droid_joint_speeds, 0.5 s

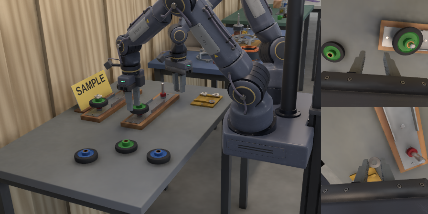R joints -36 37 -13 107 -15 47 -33, 410 -52 88, -1 -1 -100, 93 -36 0, 26. L joints 0 31 5 99 -27 55 21, 476 206 105, 0 -1 -100, 0 -100 1, 40. Torso joints 529. Base. Camera -242 1398 657, 42 -82 -38, -90 -44 -4

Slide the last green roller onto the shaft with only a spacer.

[-0.24, 0.45, -0.04, -0.84, 0.25, 0.44, 0.72, 1.00, 0.45, -0.15, -0.10, 0.15, 0.02, -0.20, -0.52, 0.64, 0.000, 0.000, 0.000, 0.000]
